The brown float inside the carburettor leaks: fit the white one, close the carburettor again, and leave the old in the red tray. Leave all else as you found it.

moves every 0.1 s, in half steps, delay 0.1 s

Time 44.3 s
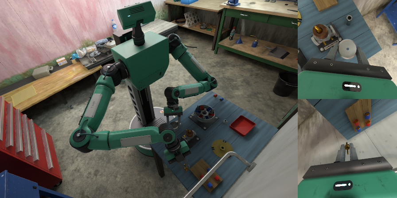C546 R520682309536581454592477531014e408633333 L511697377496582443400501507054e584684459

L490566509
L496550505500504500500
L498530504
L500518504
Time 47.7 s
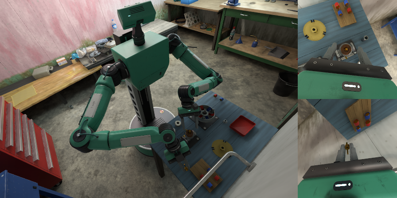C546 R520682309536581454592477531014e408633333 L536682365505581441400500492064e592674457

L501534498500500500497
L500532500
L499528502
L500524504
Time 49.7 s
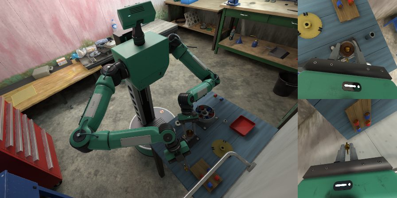C546 R520682309536581454592477531014e408633333 L536695364505581442400500492042e591679462

hold
hold
L501492503
L501482503
L499470502
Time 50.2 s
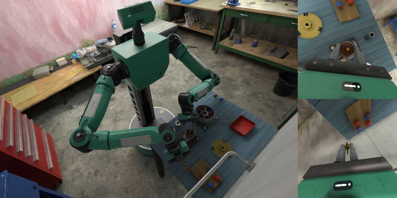C546 R520682309536581454592477531014e408633333 L536693364505581442400500492042e591678461

L499458502
L503450503
L510448506500498500500
L529452508500494500500
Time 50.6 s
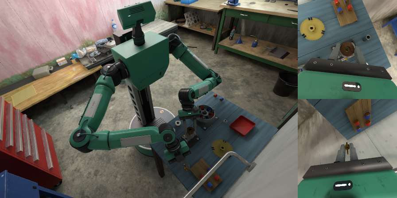C546 R520682309536581454592477531014e408633333 L536685364505581442400500491042e592675459

L547464511500492500500
L570476514500488500500
L589488520500484500500
L599496522500482500500
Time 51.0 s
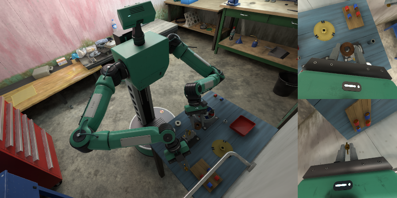C546 R520682309536581454592477531014e408633333 L551678367510581443402500482042e599670464

L599504522498482499500
L599506522499482497500
L602506521501482498500
L598510519500482500500
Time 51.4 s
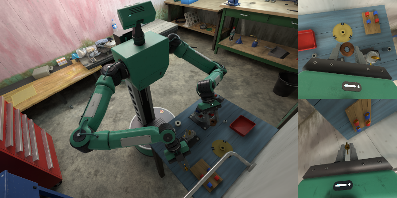C546 R520682309536581454592477531014e408633333 L574679371519581445405500469042e606669476

L599512522500482500500
L597514523500482500500
L596516520500482500500
L596520520500482500500
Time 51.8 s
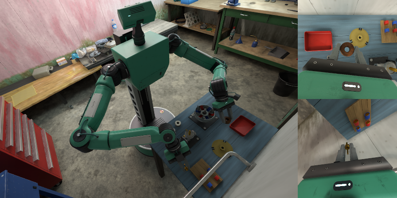C546 R520682309536581454592477531014e408633333 L593682375525581447410500457042e609668485

L596524520498482499500
L593530522499480497500
L587536519501482498500
L573540517500484500500
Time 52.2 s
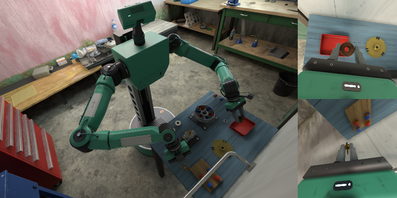C546 R520682309536581454592477531014e408633333 L617689379533581452417500444042e611667495

L555540514500486500500
L535532510500490500500
L519522506498494499500
hold
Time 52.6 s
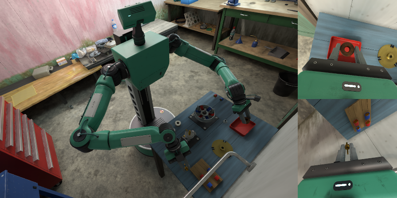C546 R520682309536581454592477531014e408633333 L625696381536581454422500438042e611669497

L499500502
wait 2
L499498502
hold
L498498499
hold
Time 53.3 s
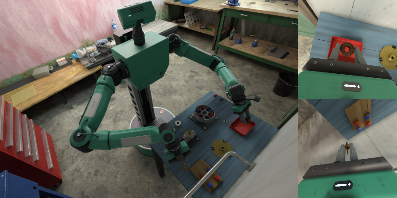C546 R520682309536581454592477531014e408633333 L626697381537581454422500437042e610669498

hold
hold
L498504504
L498514504
L498528504
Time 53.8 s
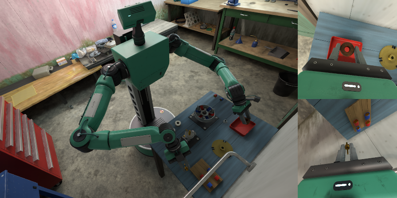C546 R520682309536581454592477531014e408633333 L626698381537581454422500437042e610669498

L498538506
L498544506
L496542505500498500500
L497534503
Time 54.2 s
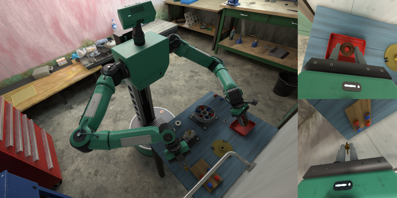C546 R520682309536581454592477531014e408633333 L625706382537581454422500437042e609672499

L498524504
L499514502
L499506502500500500512
L497502501
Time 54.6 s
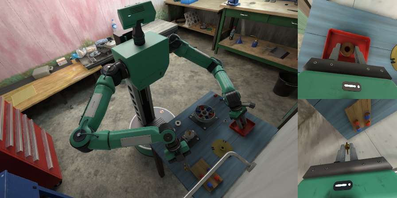C546 R520682309536581454592477531014e408633333 L625712382537581454423500437042e607675499

hold
L499498502
hold
hold
hold
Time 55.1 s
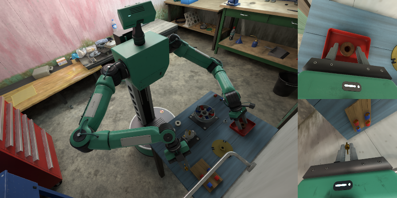C546 R520682309536581454592477531014e408633333 L625712382537581455423500437054e607675499

L499490502
L498480499500502500500
L491464496500504500500
L482448492500506500509
L467438491500510500500
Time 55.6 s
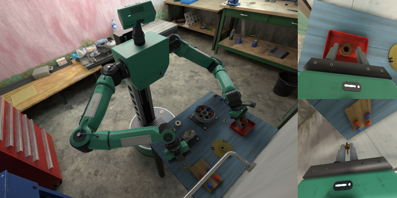C546 R520682309536581454592477531014e408633333 L624707381536581454421500438054e608672498

L448436489500514500500
L430444492502516501500
L415456497502516501500
L407464500500518500500
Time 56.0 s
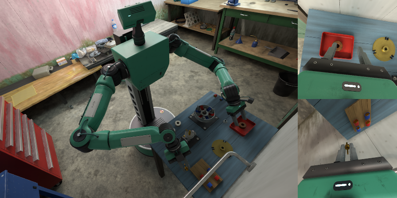C546 R520682309536581454592477531014e408633333 L611695379531582451415500447063e609670495

L403472505500518500500
L401478508502518501500
L400484510502518501500
L400488510500518500500
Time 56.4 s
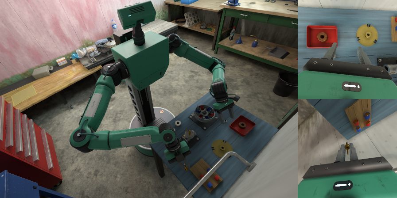C546 R520682309536581454592477531014e408633333 L589689380524582448409501459063e608672491

L401492513500516500500
L400494517502518501500
L400496517501518503500
L400500517501518503500
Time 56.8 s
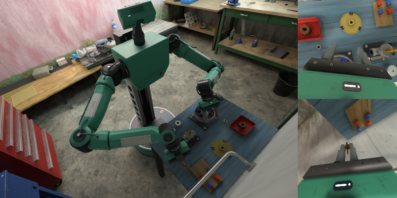C546 R520682309536581454592477531014e408633333 L570688383518582446405501470063e605674487

L401504519502518501500
L403506520500518500500
L404510523500516500500
L404516527502516501500
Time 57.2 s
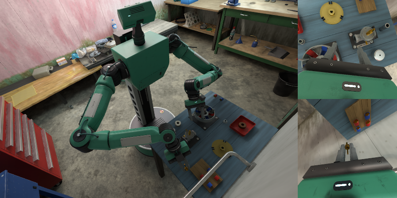C546 R520682309536581454592477531014e408633333 L548689386510582444401501484063e600679480

L410522529502518501500
L423526528500516500500
L440528529500514500500
L459524524501510503500
